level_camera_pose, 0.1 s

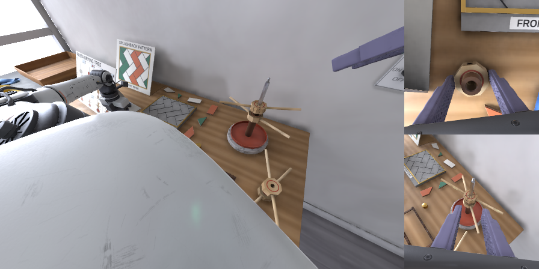R 281 106 277, -19 71 68, 96 0 26, 37. L -406 532 544, 0 100 0, 94 0 -33, 64. Base. Head 53 49. Camera 557, 0 75 66, 100 0 0
R570527319481571568596500526037 L398633386500600500594500467064 B500500500 E500500

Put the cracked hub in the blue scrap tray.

L398633386500600500594500467060
